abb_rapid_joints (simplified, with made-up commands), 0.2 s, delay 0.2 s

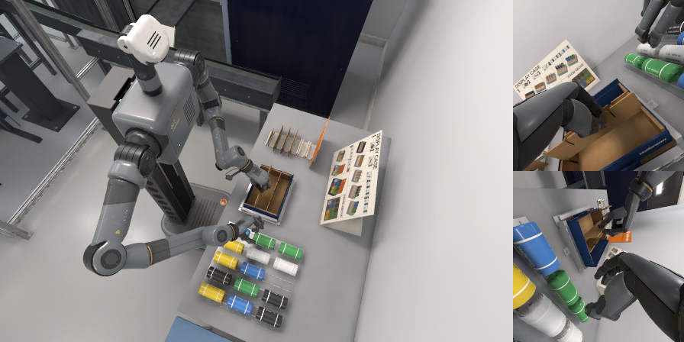R joints 3 83 -52 120 -4 -4 5, 469 -240 137, 65 -8 -76, 12 99 -1, 50, tips 17 14 124, 27 80 125, 6 80 125, -13 41 67. L joints 2 20 -60 109 -27 -66 63, 435 -18 98, 16 -5 -99, -98 12 -16, 0, tips 17 -40 123, 24 -53 125, 6 -53 124, -14 -43 56. Torso joints 805. Base. Camera 535 -560 1275, -11 47 -88, 97 26 2
T_ROB_R: MoveAbsJ [3.3,82.7,-51.6,120.2,-3.6,-4.4,4.8], v10, fine, tool0;
T_ROB_R: g_MoveTo 50.3;
T_ROB_R: Set_thumb [17.1,13.5,123.8];
T_ROB_R: Set_index [26.6,80.3,124.6];
T_ROB_R: Set_middle [5.6,80.4,124.7];
T_ROB_R: Set_ring [-13.1,40.7,66.8];
T_ROB_L: MoveAbsJ [2.3,19.9,-59.5,109.3,-27.2,-66.4,62.8], v10, fine, tool0;
T_ROB_L: g_MoveTo 0.0;
T_ROB_L: Set_thumb [17.1,-39.8,123.3];
T_ROB_L: Set_index [24.0,-52.9,125.0];
T_ROB_L: Set_middle [5.6,-53.2,123.6];
T_ROB_L: Set_ring [-13.6,-43.1,55.9];
Set_torso [805.1];
Set_base [0.0,0.0,0.0];

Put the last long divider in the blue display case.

T_ROB_R: g_MoveTo 50.1;
T_ROB_R: Set_thumb [16.7,12.6,123.8];
T_ROB_R: Set_index [26.6,79.9,124.6];
T_ROB_R: Set_middle [5.6,80.0,124.7];
T_ROB_R: Set_ring [-13.1,40.9,66.9];
T_ROB_L: MoveAbsJ [2.3,19.7,-59.6,108.0,-27.5,-65.5,63.3], v30, fine, tool0;
T_ROB_L: Set_thumb [22.9,-71.0,107.7];
T_ROB_L: Set_index [22.0,-33.6,116.0];
T_ROB_L: Set_middle [5.6,-42.2,117.5];
T_ROB_L: Set_ring [-13.5,-43.1,55.9];
